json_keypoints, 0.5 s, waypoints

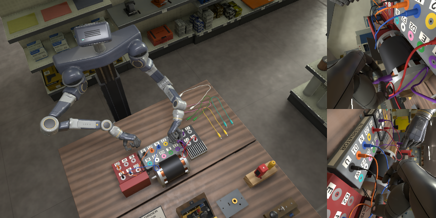R 512 -72 166, 69 -11 -71, 16 99 0, 15, tips 17 26 106, 17 68 108, 6 44 74, -10 41 66, -21 40 59. L 614 188 175, 86 2 -50, -3 100 -2, 1, tips 17 -34 107, 18 -56 108, 6 -45 62, -10 -43 56, -22 -42 51. Base. Camera 1181 -140 1587, -50 22 -84, 48 88 -5
{"right": {"points": [429.1, -58.2, 251.7, 509.7, -88.7, 166.4, 515.1, -54.5, 166.4], "thumb": [17.4, 26.0, 106.1], "index": [17.3, 67.6, 107.8], "middle": [5.9, 43.8, 74.1], "ring": [-10.0, 40.7, 65.5], "little": [-21.2, 39.6, 59.2]}, "left": {"points": [510.2, 185.6, 235.6, 613.5, 198.5, 175.0, 614.1, 177.1, 175.3], "thumb": [16.7, -34.4, 106.6], "index": [18.4, -56.2, 108.3], "middle": [6.3, -45.2, 62.5], "ring": [-10.4, -43.1, 55.7], "little": [-21.9, -42.0, 51.0]}, "base": [0.0, 0.0, 0.000]}

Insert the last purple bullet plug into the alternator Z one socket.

{"right": {"points": [429.5, -58.3, 251.7, 510.0, -89.6, 166.5, 515.7, -54.2, 166.5], "thumb": [17.0, 26.7, 106.4], "index": [17.2, 67.9, 107.7], "middle": [5.8, 43.9, 75.6], "ring": [-10.0, 40.7, 65.6], "little": [-20.9, 39.6, 59.1]}, "left": {"points": [509.9, 189.1, 159.4, 613.8, 197.6, 99.0, 613.6, 177.6, 99.2], "thumb": [18.0, -41.9, 103.1], "index": [19.4, -50.1, 105.3], "middle": [6.3, -45.0, 62.7], "ring": [-10.6, -42.7, 55.8], "little": [-21.3, -41.2, 51.3]}, "base": [0.1, -0.1, 0.000]}
